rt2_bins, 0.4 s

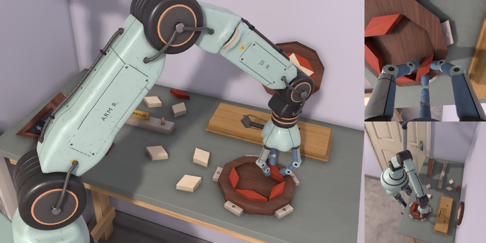R 453 -225 917, 0 0 -100, 95 -31 0, 27, tips 0 -23 146, 18 10 146, -19 10 146. Base. Camera -283 -524 1621, 62 51 -59, 64 -77 1

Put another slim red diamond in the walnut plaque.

0 131 127 128 128 128 128 211 128 123 130 129 132 129 128 132 129 128 128 128
